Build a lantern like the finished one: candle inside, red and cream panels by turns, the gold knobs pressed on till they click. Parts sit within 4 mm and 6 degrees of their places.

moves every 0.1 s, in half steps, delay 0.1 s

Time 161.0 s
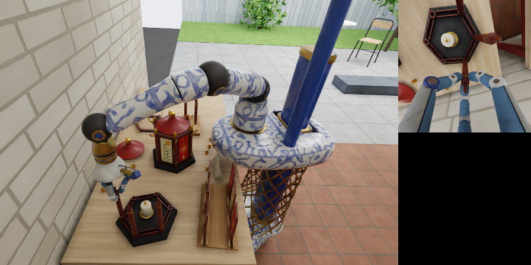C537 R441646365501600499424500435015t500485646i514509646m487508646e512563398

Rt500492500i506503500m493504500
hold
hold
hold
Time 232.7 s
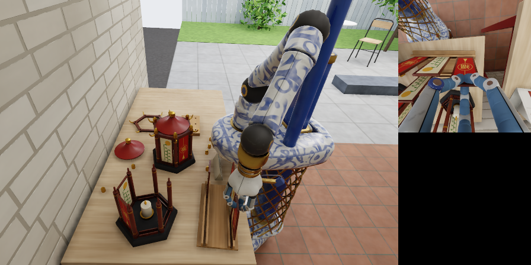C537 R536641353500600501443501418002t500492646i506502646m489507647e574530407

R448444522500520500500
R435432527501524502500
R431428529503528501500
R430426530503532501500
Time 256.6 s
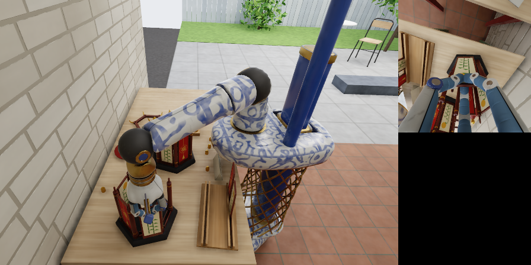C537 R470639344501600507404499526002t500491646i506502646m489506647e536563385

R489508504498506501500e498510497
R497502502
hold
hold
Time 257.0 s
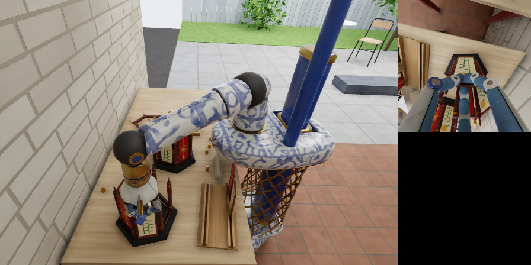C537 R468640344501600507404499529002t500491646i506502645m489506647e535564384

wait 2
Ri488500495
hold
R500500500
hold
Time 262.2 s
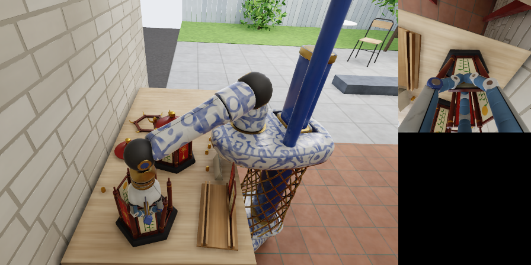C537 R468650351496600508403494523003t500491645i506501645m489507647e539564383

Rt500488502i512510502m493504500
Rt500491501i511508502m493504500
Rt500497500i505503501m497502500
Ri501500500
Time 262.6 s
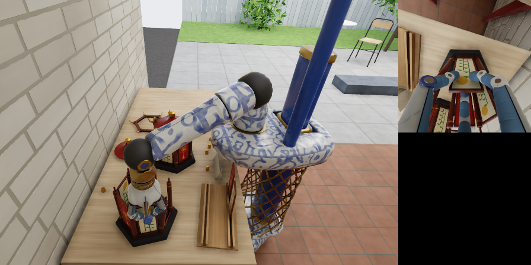C537 R468650351496600508403494523027t500478647i518511647m482511646e539564383

Rt500501500
hold
hold
hold
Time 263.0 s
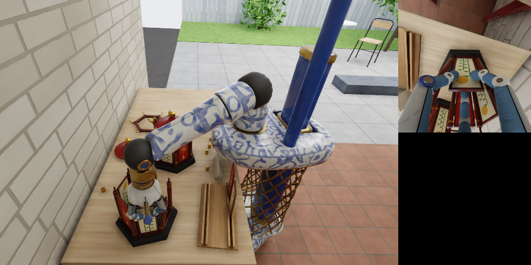C537 R468650351496600508403494523027t500479647i519511647m482511646e539564383

hold
hold
R500498500
R500492500
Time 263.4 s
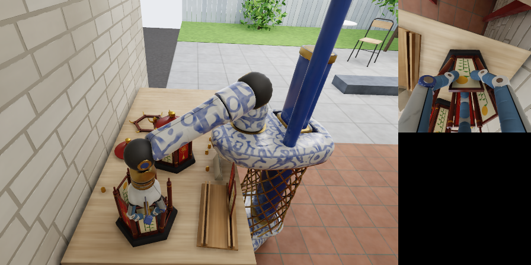C537 R468650351496600508403494523026t500479647i519511647m482511646e539564383

R500482500
R501468502
R501456502
R504452500499496498500
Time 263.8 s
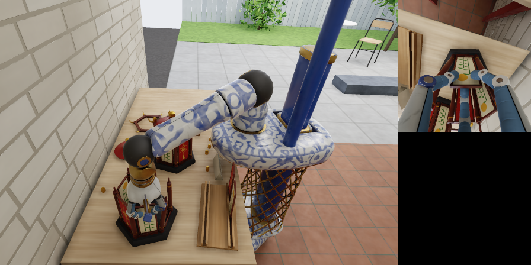C537 R468647351496600508403494523026t500479647i519511647m482511646e539562384

R512456500498492497500
R524456505495486496500e521468511
R536458509495480496500e531458517
R547472516494478494500e536452521
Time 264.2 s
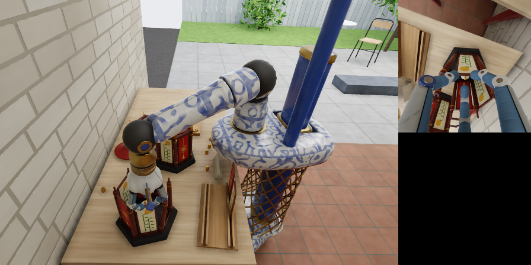C537 R470637351497600505402496517026t500479647i519511647m482511646e541556387

R550490522494480494500
R539504519495486496500
R524508514499490498500
R511506507
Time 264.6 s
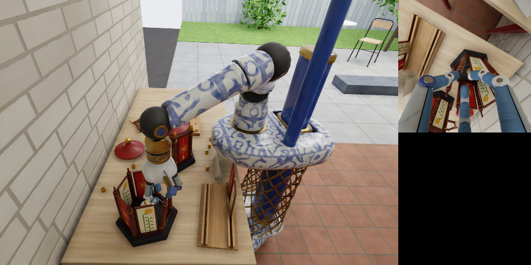C537 R480634354500600500400500502026t500479647i519511647m482511646e549546392

hold
R500500500499500498500
hold
R498498501500500500500
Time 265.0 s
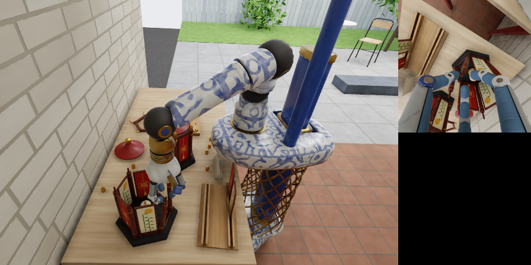C537 R481635355500600500400500501026t500479647i519511647m482511646e549546392

hold
R500500500
hold
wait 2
R503508505
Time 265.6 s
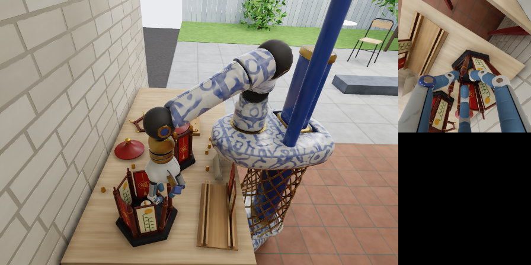C537 R481634355500600500400500501026t500479647i519511647m482511646e549546392

R505518509
R504526507
R500530504
R498526501498500501500
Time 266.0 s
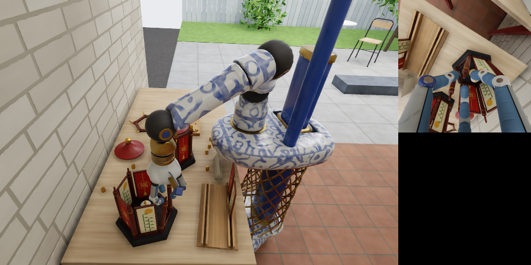C537 R482639356500600500400500501026t500479647i519511647m482511646e549547391

R500520500
hold
hold
hold
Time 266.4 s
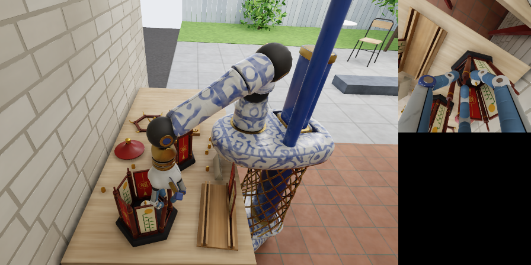C537 R482642356500600500400500501026t500479647i519511647m482511646e549547391

Rt500505500i496498500m503498500
hold
Rt500505500i496498500m503498500
Rt500505500i496497500m504498500
Rt500505500i496497500m503498500
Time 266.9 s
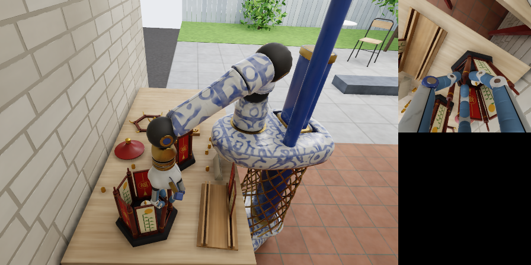C537 R482642356500600500400500501018t500485647i515509647m485509646e549547391

Rt500505500i496497500m504498500
Rt500505500i495498500m504498500
Rt500505500i495498500m504498500
Rt500505500i495498500m504497500
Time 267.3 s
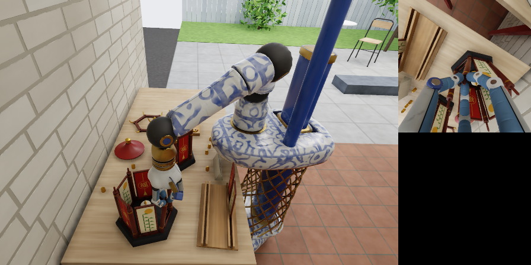C537 R482642356500600500400500501006t500491647i510506647m489507646e549547391

Rt500504500i497498500m504497500
Rt500503498i495497497m504498498
Rt500506496i491494494m508496495
Rt500508494i488492491m511494492
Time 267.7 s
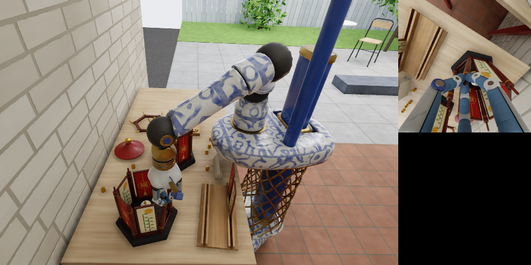C537 R482642356500600500400500501003t500493648i509505648m490506647e549547391

Ri488493492m511494493
hold
Rt500508496m510495494
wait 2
R497500499502500499500
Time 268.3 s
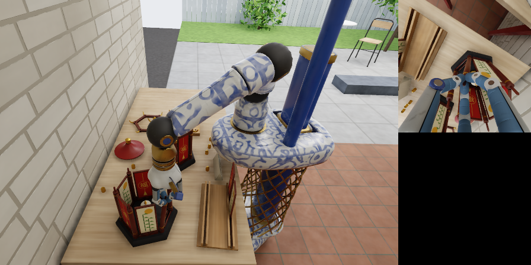C537 R482642356500600500400500501002t500493646i509504647m490505646e549547391

R495500499
R491500496501500497500
R488500495
R485500495
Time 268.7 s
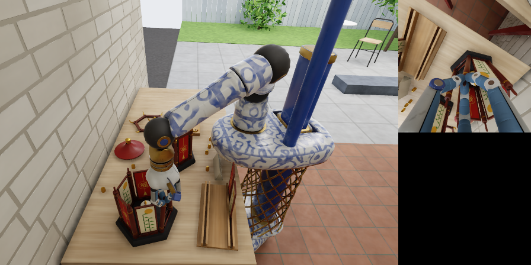C537 R480642355501600500400501501002t500493646i509504647m490505646e547549390

R485500495
R489500497
R492500498
hold
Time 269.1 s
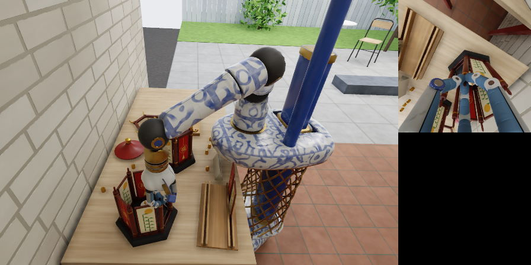C537 R477642355501600500400501501002t500494646i508504647m491505646e545550389

hold
Ri487494492m510496495
hold
Rt500505497i490496494m508497496
Rt500502499i497498498m503499499
Rt500499500i501500500m499500500
Rt500498500
Rt500498500i502501500m498500500
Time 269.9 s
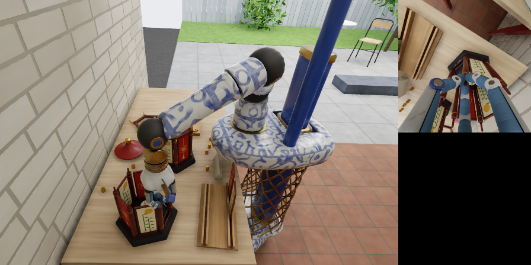C537 R477642355501600500400501501004t500493646i509505647m490506646e545550389

Rt500497500i502501500m498501500
Rt500493500i505503500m495503500
Rt500489500i508505500m491505500
Rm493504501
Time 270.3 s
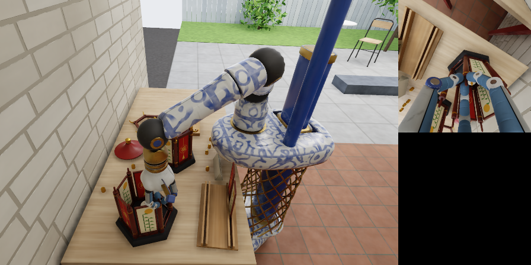C537 R477642355501600500400501501012t500487646i512507647m486508646e545550389

Rt500494501m497502501
hold
Rt500499500
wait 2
R500492500t500499500i501501500m499500500
R500482500
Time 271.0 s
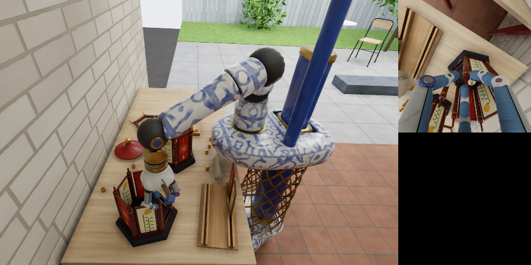C537 R477642355501600500400501501026t500479646i518510647m482511647e545550389

R500470500
R503464501500498500500
R518472503500492500500e520484509
R535484505500484500500e531480509
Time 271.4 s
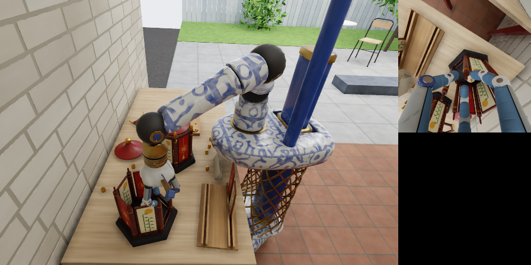C537 R477637354501600500400501500028t500478646i519511647m481511647e545548391

R551490504500476500500
R558492508500470500500
R563496509502466499500
R566500510502464499500
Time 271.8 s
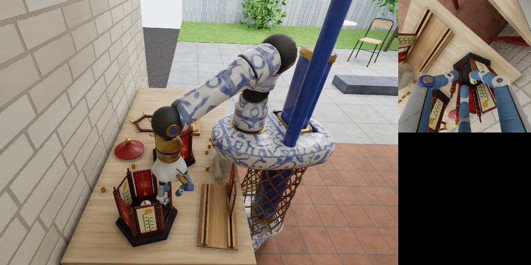C537 R489634356500600500402500481028t500478646i519511647m481511647e555540396

R566506510502464499500
R564512511502464499500
R563522512502462499500e529484518
R560528511500464500500e527488514
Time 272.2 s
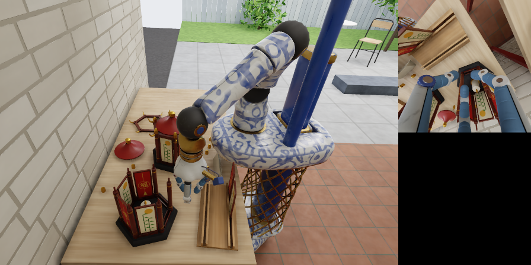C537 R503636358500600500411500455028t500478646i519511647m481511647e562535401

R554530512500468500500
R547528512502474499500
R535522507502480499500
R522514506500488500500
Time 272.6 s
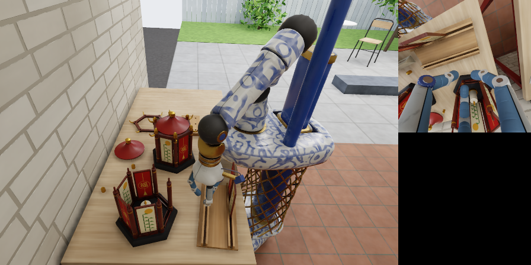C537 R514642360500600501423500436028t500478646i519511647m481511647e565533403

R511506503
hold
hold
hold
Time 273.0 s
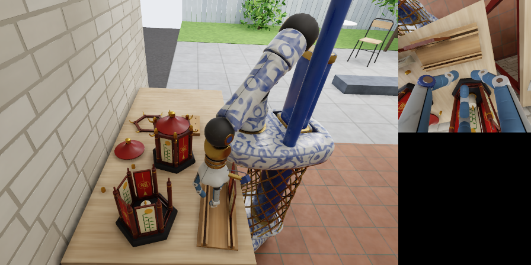C537 R516644360500600500425500434028t500478646i519511647m481511647e566532404

hold
B494495500
B484486500
B476478500
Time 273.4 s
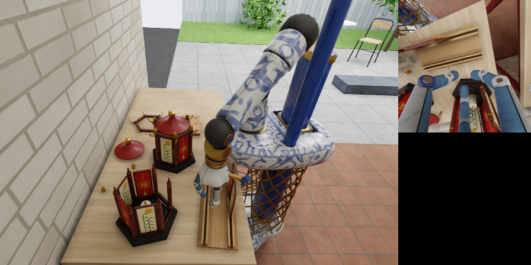C537 R518644363500600501425501434028t500478646i519511647m481511647e568533406

B474476500
B478480500
B487488499
hold
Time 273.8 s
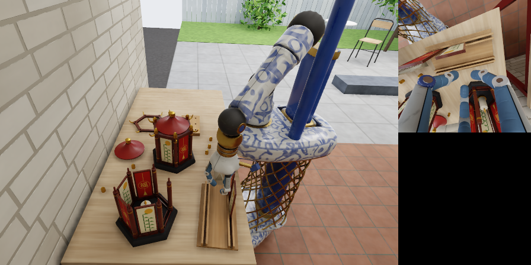C537 R526643373500600500425500434028t500478646i519511647m481511647e575532416

hold
hold
hold
hold
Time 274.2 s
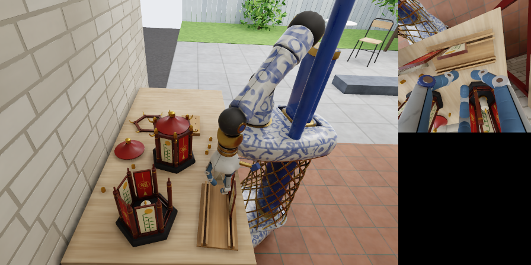C537 R526643373500600500425500434028t500478646i519511647m481511647e575532416

hold
R507496500500496500500
R520492502500492500500
R534490503500484500500
R541490503500476500500
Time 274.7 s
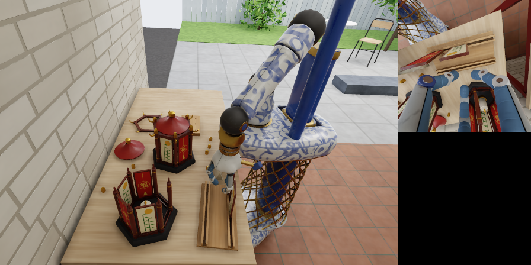C537 R527643373500600500427500432028t500478646i519511647m481511647e576532417

R543498505500474500500
R539506507499478498500
R529510506499484498500
R518508508502490499500
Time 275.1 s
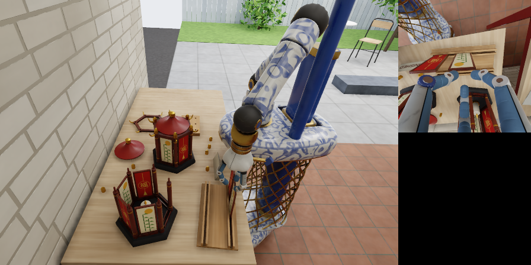C537 R537643374500600500441500419028t500478646i519511647m481511647e579528422

R509504504
R503502501500498500500
hold
hold
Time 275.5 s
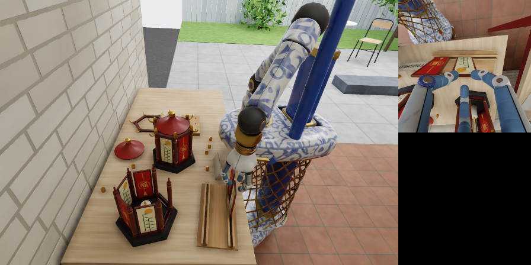C537 R539644375500600500443500417028t500478646i519511647m481511647e579528422

hold
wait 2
R503514501
R504528502
R503532501
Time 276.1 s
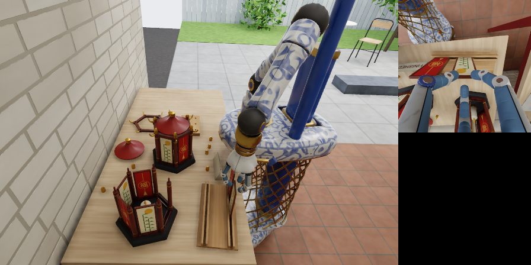C537 R539647375500600500444500417028t500478646i519511647m481511647e579529421

R500528500500498500500
R500516500
hold
hold
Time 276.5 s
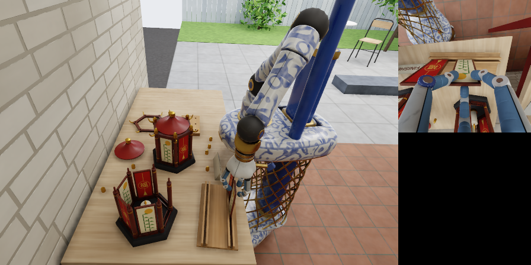C537 R539650375500600500444500417028t500478646i519511647m481511647e578531418

Rt500503500i497498499m503498499
Rt500505500i495497499m505497499
Ri495497500
Rt500505500i496498500m504498500
Rt500505500i496498500m504498500
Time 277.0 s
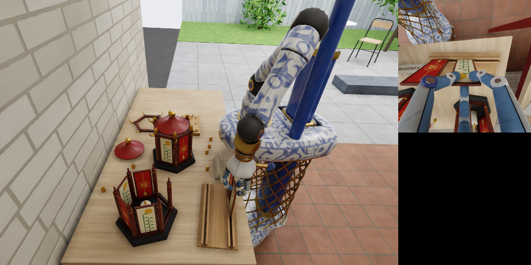C537 R539650375500600500444500417018t500483646i515509647m485508646e578531418

Rt500505500i496497500
Rt500505500i496498500m504498500
Rt500505500i496497500m502499500
Rt500499500i495497500m499500500
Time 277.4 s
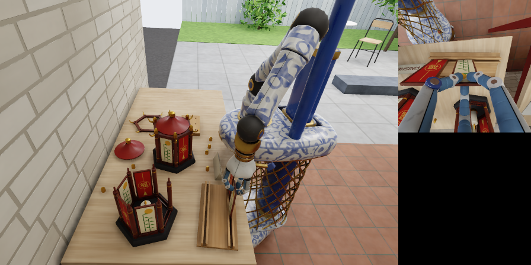C537 R539650375500600500444500417010t500488647i511506647m488507647e578531418

Ri495497500
Ri494497499
Rt500504499i496499498m505498498
Rt500509496i492496494m511495495
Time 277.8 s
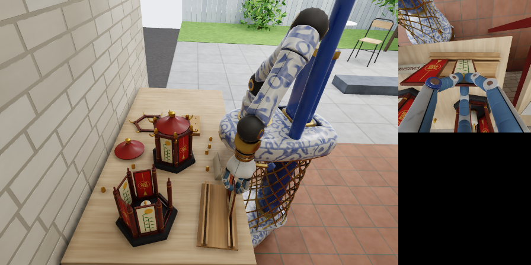C537 R539650375500600500444500417008t500487647i507503647m486507647e578531418

Rt500512495i488494491m515492492
R501498502t500510495m515492492
R501488502i488494492
R500476500e507492512
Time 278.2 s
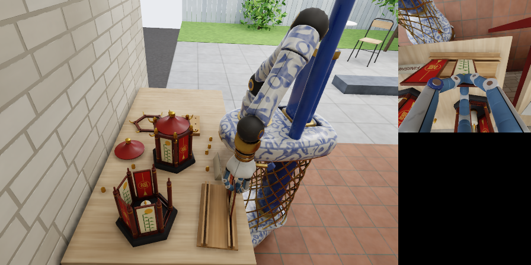C537 R539650375500600500444500417002t500492646i506502646m488506646e578531419

R500466500e507488516
R500464500e507486519
R498476501
R500490500
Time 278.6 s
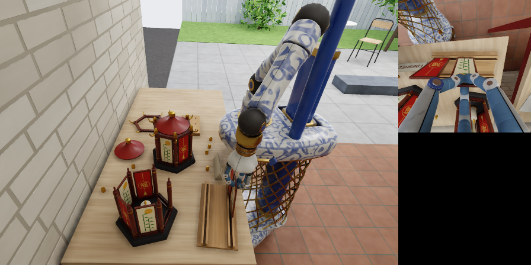C537 R539643375500600500444500417002t500492646i506502646m488506646e580528423

hold
hold
R488496503500496500500
R472492507500490500500
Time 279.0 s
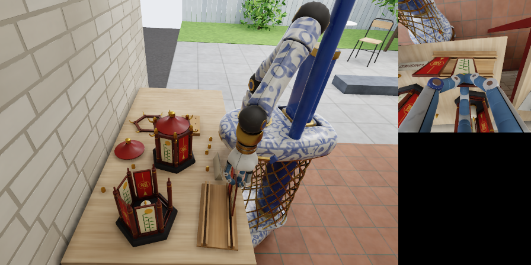C537 R539643375500600500445500417002t500492646i506502646m488506646e579528423

R446488516500482500500
R427486522500472500500
R418486526500466500500
R417488529501462502500
